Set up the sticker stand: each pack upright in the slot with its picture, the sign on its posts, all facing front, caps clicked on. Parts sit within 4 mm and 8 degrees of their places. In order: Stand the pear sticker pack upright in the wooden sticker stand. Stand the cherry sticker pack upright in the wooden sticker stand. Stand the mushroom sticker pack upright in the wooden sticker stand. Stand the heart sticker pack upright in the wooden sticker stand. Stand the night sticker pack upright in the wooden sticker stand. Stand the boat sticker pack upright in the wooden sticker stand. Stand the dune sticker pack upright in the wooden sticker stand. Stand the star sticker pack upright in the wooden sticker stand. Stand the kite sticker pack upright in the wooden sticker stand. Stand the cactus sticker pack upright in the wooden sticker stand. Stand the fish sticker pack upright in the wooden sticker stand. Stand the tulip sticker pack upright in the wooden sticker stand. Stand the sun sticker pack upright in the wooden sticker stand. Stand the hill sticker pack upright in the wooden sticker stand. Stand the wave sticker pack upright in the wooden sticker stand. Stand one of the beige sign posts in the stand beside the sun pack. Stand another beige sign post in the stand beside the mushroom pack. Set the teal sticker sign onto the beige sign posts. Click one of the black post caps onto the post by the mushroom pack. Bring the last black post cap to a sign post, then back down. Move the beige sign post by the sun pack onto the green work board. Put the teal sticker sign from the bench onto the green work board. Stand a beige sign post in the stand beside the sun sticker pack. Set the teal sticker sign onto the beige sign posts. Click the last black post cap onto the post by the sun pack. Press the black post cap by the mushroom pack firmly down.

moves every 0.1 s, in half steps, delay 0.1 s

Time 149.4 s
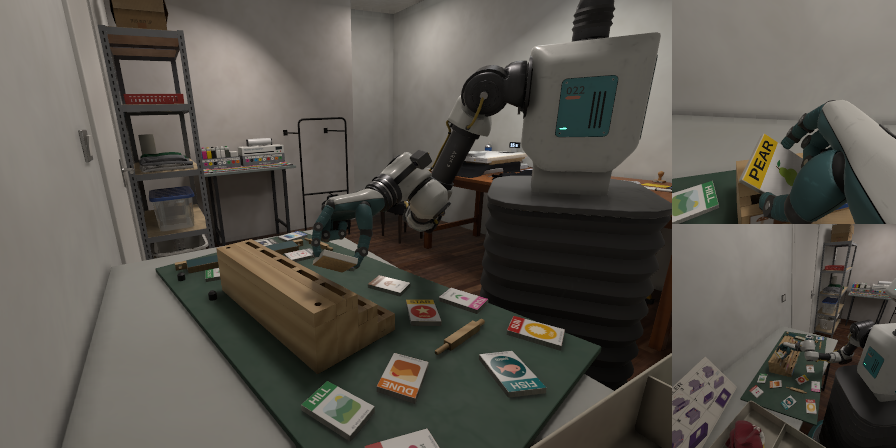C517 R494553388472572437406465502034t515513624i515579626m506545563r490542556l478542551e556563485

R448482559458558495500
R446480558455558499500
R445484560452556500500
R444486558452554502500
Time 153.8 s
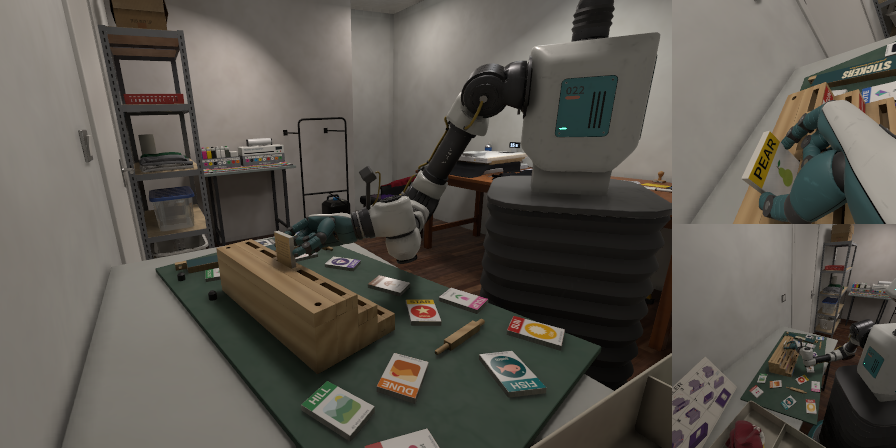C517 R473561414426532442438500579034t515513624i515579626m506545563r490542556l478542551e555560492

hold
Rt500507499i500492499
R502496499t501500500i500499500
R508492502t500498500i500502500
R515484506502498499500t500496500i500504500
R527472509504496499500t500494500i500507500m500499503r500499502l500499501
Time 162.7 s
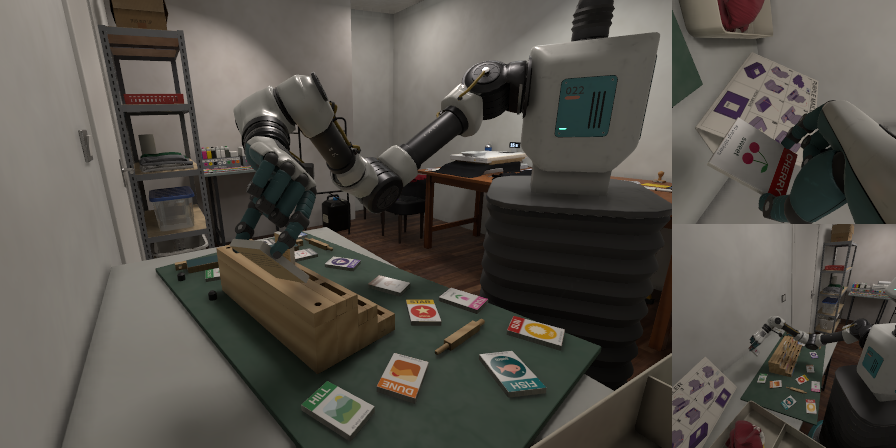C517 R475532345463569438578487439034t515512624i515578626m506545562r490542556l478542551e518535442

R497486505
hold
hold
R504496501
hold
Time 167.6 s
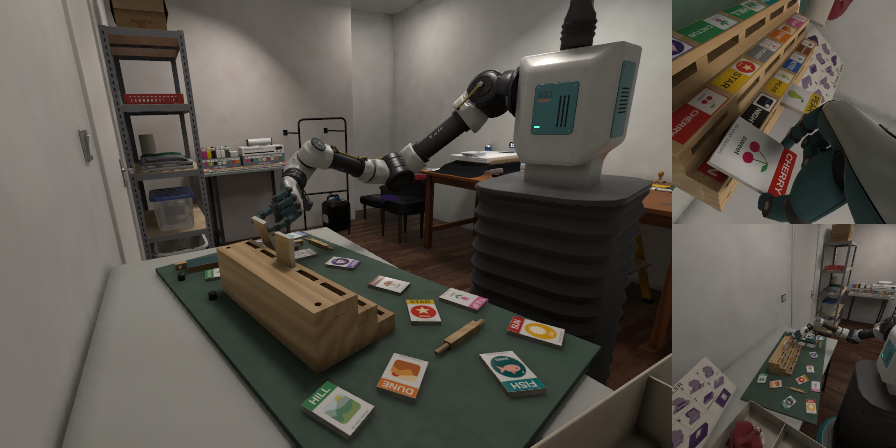C517 R455558445428538442566510425034t516512624i515578626m506545562r490543556l478542551e545542524

hold
hold
hold
R504504499
R504510499498500501500
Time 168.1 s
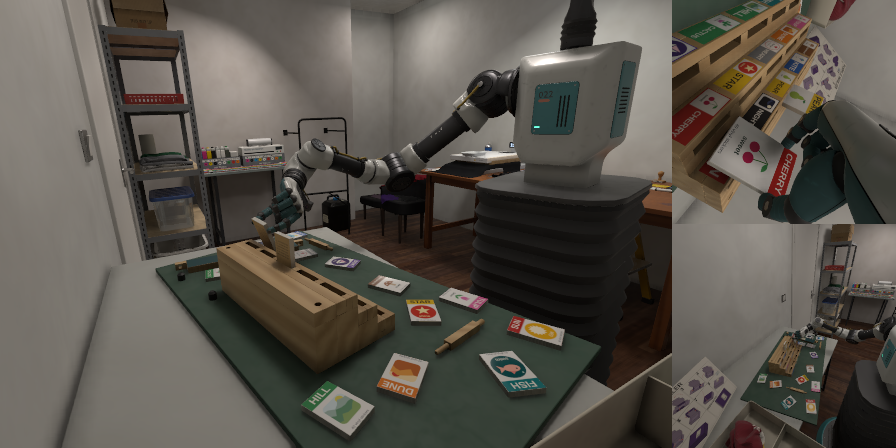C517 R455558445428539442566511425034t515512624i515578626m506545562r490543556l478542551e545542524

R502512499
R500506498
R500502494
R498500491
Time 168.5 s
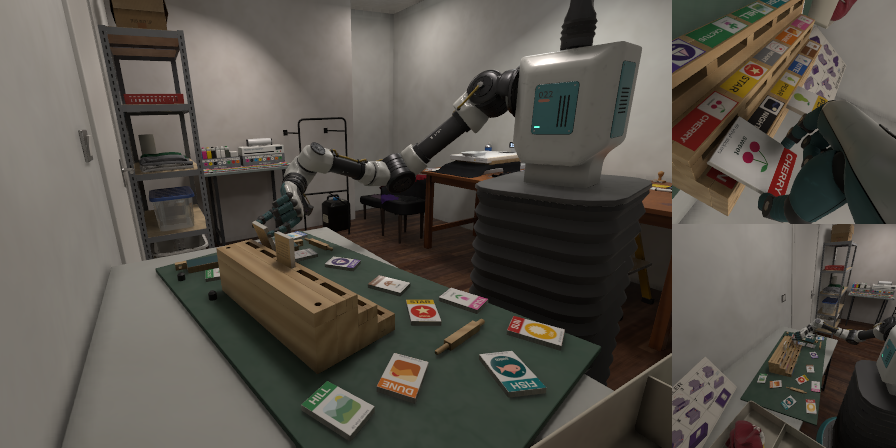C517 R455561445428538442566510425034t515512624i515578626m506545562r490543556l478542551e545543523

R500500492
R503500495
R504502499499500498500
R504502501495502497500
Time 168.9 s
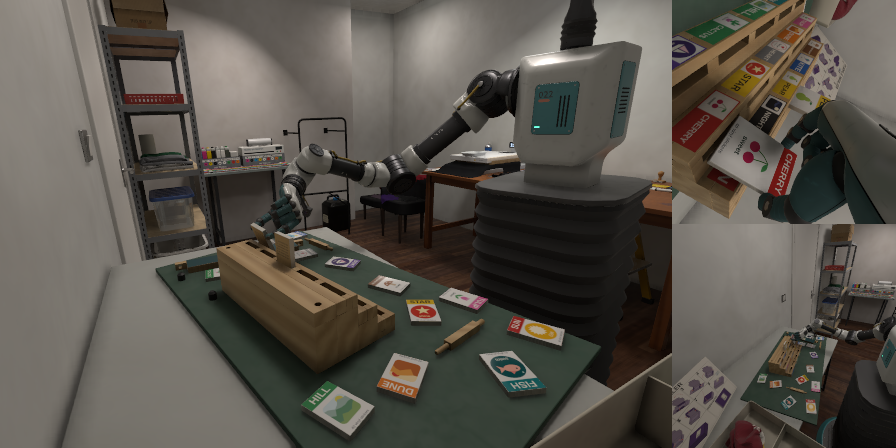C517 R455562444428538442566510425034t515512624i515578626m506545562r490543556l478542551e545544522

R501502504491504494500
R502502509488506491500
R509500515
R518500517
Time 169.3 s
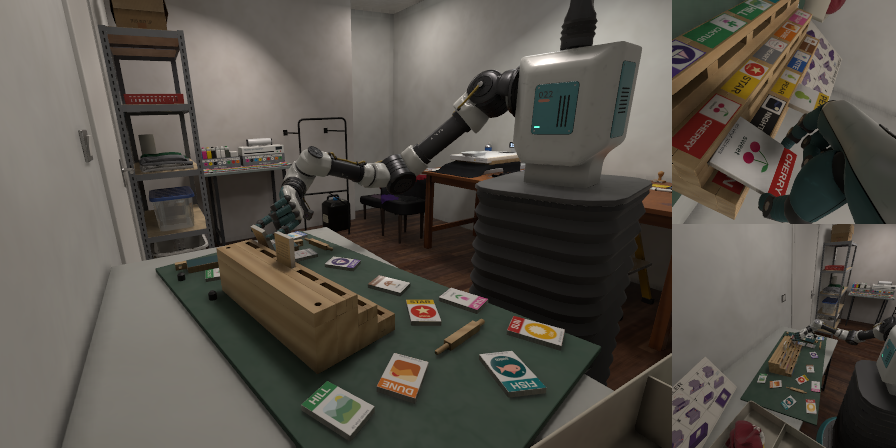C517 R455563445428538442564502423034t515512624i515578626m506545562r490543556l478542551e546543524

R524502519501500502500
R523508514
R518512511
R511512505
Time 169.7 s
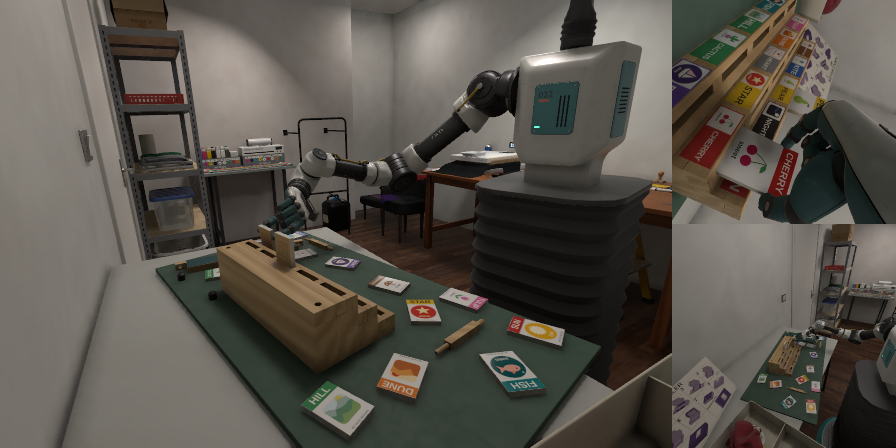C517 R458564448428537442564503423034t515512624i515578626m506545562r490543556l478542551e548543529

R506508501
hold
hold
hold
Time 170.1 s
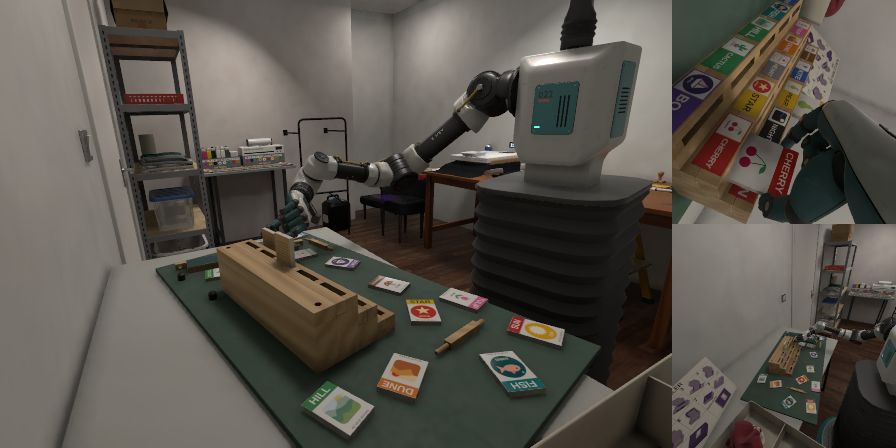C517 R459566449428537442564503423034t515512624i515578626m506545562r490543556l478542551e549543530

R502496500500500498500t500512499i501488499
R504496501t500504500i500496500
R509490504t500499500i500501500
R516484508t500497500i500503500
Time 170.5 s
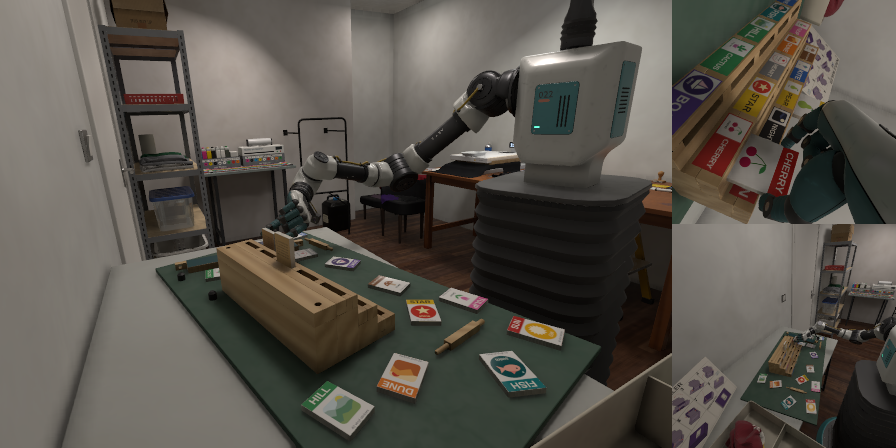C517 R459566449428538442564502423036t515511624i515579626m506545562r490543556l478542551e549543530

R525476515501502496500t500495500i500505500
R535472515502504490500t500494500i500508500m500499505r500498503l500498504
R545476510503506480500t500497500i500505500m500498507r500499503l500499503
R549486500502510469500m500499508r500498507l501498506
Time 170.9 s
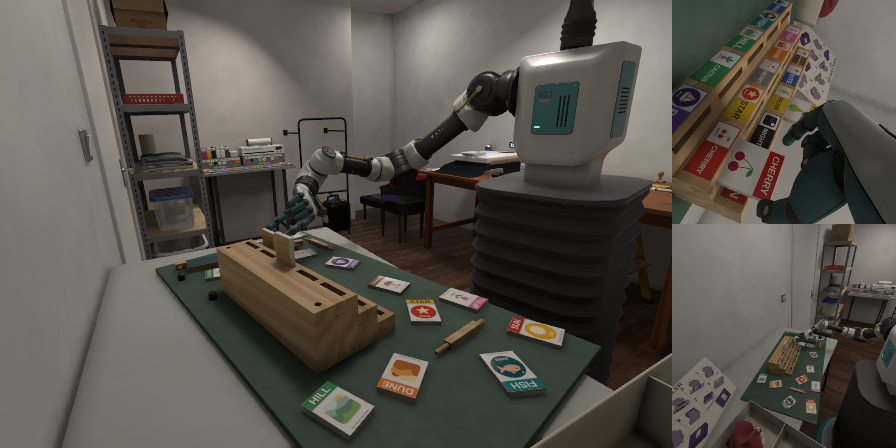C517 R466562452430545445561498421044t515506624i515587626m506543568r490542559l478541554e550539539

R550498490503516457500t500501500m500500506r500500504l501500503
R552506482505522450500m500500505r500500504l500500503
R555512477504524445500r500500502l500500502
R557514478504528443500r500500502
